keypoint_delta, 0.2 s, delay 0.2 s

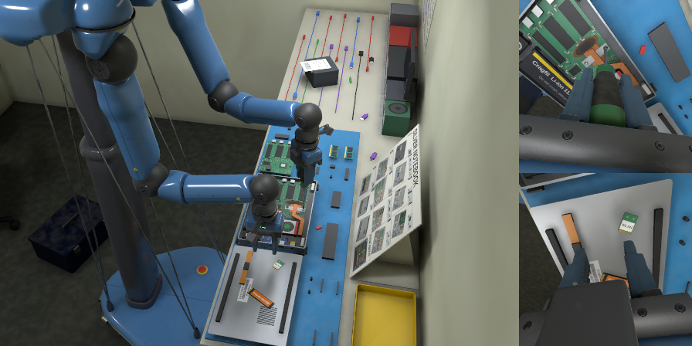R 4 1148 964, 0 100 0, 98 0 -20, 44. L 125 1091 1187, 1 100 0, 50 0 -87, 30. Base. Camera 1259, -1 67 74, 100 1 0

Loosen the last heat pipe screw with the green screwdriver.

R500500500 L501502499515500538486501461 B500500500
